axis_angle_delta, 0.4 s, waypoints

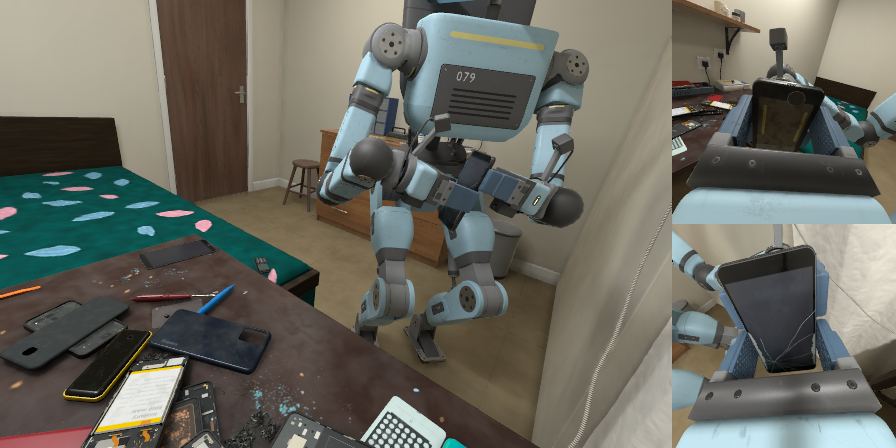R 519 -232 209, 8 96 -26, 100 -9 0, 71. L 521 -201 245, -9 -96 26, -100 9 0, 71. Camera 1017 -533 351, -91 15 -39, 12 99 10

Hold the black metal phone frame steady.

right position: 0.0 0.0 0.0; gripper: 8.6
left position: 0.0 0.0 0.0; gripper: 6.1
